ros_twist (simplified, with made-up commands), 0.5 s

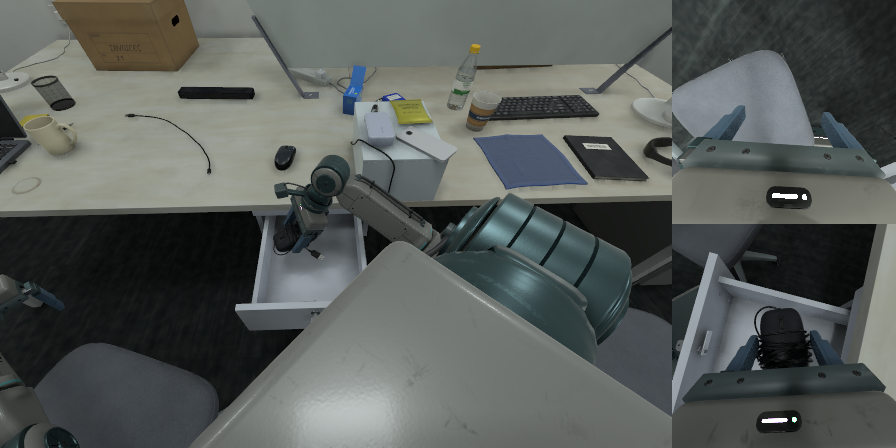R 475 -293 749, 28 39 -87, 89 -45 9, 73. L 724 240 730, 0 0 -100, 0 -100 0, 110. Camera 106 -57 1324, 43 -46 -78, -73 -68 0

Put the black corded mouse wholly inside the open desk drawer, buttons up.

right_twist: {linear: {x: -0.025, y: 0.040, z: -0.152}, angular: {x: 0.05, y: 0.00, z: 0.10}}
right_gripper: {position: 0.064}
left_twist: {linear: {x: 0.000, y: 0.000, z: 0.000}, angular: {x: 0.00, y: 0.00, z: 0.00}}
left_gripper: {position: 0.110}
